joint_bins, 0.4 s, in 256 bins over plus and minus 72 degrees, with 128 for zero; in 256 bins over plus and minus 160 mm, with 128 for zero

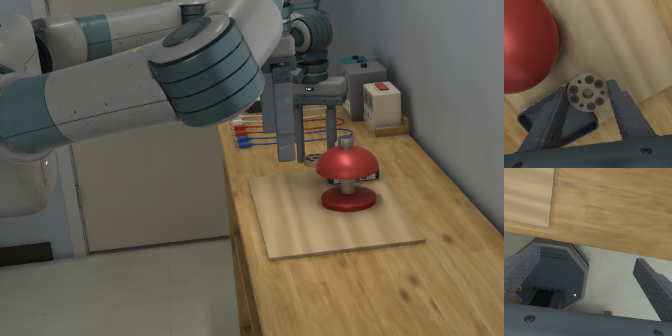R joints 109 45 -85 117 -70 100 -105, 498 -211 1021, 0 0 -100, 0 -100 0, 128. L joints 88 38 -90 95 89 -89 -59, 638 211 830, -1 0 -100, -90 44 1, 53. Torso joints 590. Camera 320 -1409 1423, 10 93 -35, 99 -14 -8

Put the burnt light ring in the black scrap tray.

128 128 128 128 128 128 128 255 127 122 127 104 128 129 110 85 127
